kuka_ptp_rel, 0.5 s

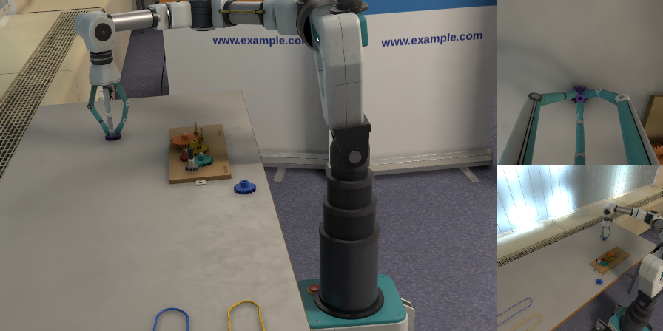R joints 90 42 -82 76 -95 93 56, 636 -217 20, 0 0 -100, -92 39 0, 13, tips 0 -13 199, 11 7 199, -12 7 199. Torso joints 280. Base. Camera 308 1570 720, -2 -91 -42, -100 5 -5

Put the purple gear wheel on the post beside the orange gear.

PTP_REL {A1 2.65, A2 0.33, A3 1.08, A4 1.34, A5 1.35, A6 3.33, A7 1.06}
GRIP(0.0)
SET_thumb({thumb_x 0.0, thumb_y -2.5, thumb_z 1.8})
SET_index({index_x 3.1, index_y 1.6, index_z 1.6})
SET_middle({middle_x -3.1, middle_y 1.1, middle_z 1.8})
